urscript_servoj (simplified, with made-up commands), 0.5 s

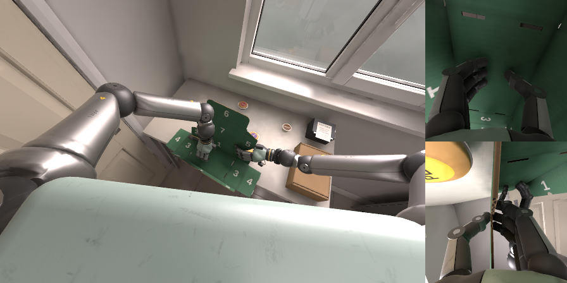R joints 64 52 -127 99 22 19 -29, 453 -85 85, 26 89 -37, -94 33 12, 0, tips 0 -17 143, 23 1 146, 0 -2 143, -23 -5 143. L joints 72 20 -107 92 -69 -16 -39, 437 80 22, -5 2 -100, 93 -35 -5, 29, tips 0 24 145, 23 -23 146, 0 -23 147, -23 -23 147. Torso joints 895. Base. Head 7 61. Camera 120 7 753, 48 6 -88, 12 -99 0
right: servoj([1.1160, 0.9080, -2.2153, 1.7221, 0.3758, 0.3324, -0.4992])
right: rq_move(255)
right: set_thumb([0.000, -0.017, 0.143])
right: set_index([0.023, 0.001, 0.146])
right: set_middle([0.000, -0.002, 0.143])
right: set_ring([-0.023, -0.005, 0.143])
left: servoj([1.2502, 0.3464, -1.8722, 1.5983, -1.2024, -0.2767, -0.6857])
left: rq_move(196)
left: set_thumb([0.000, 0.024, 0.145])
left: set_index([0.023, -0.023, 0.146])
left: set_middle([0.000, -0.023, 0.147])
left: set_ring([-0.023, -0.023, 0.147])
set_torso([0.895])
set_base([0.000, 0.000, 0.0000])
set_head([0.1169, 1.0662])

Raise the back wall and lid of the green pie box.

right: servoj([1.0927, 0.8937, -2.2118, 1.7017, 0.3893, 0.3310, -0.5108])
right: set_thumb([0.000, 0.006, 0.131])
right: set_index([0.023, -0.019, 0.135])
right: set_middle([0.000, -0.010, 0.139])
right: set_ring([-0.023, -0.011, 0.140])
left: servoj([1.2499, 0.3450, -1.8724, 1.5925, -1.2021, -0.2730, -0.6896])
left: rq_move(197)
left: set_thumb([0.000, 0.023, 0.144])
left: set_index([0.023, -0.023, 0.147])
left: set_middle([0.000, -0.024, 0.147])
